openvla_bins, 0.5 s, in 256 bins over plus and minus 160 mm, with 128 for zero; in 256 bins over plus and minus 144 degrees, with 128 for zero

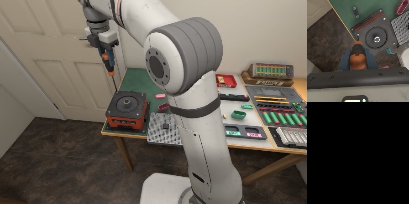R -181 -165 558, 0 67 74, 84 41 -36, 31. Base. Head 8 48. Camera 579, 0 -67 -74

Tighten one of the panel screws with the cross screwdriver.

130 130 130 128 99 95 50 128 128 128 128 128
